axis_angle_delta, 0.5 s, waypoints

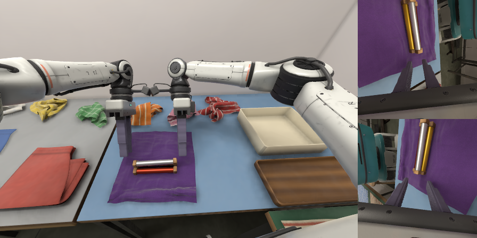R 396 -99 60, -59 13 -80, 78 -16 -60, 51. L 438 83 59, -59 12 -80, -78 16 60, 28. Base. Head -15 42. Camera 151 -22 427, 72 -19 -67, -26 -97 0

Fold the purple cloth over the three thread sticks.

right position: -0.4 2.8 1.4; rotation: -0.19 -0.98 0.01 15.9; gripper: 5.8
left position: -2.1 4.3 2.0; rotation: -0.20 -0.98 0.00 14.8
base: 0.0 0.0 0.0
head: -0.1 0.0
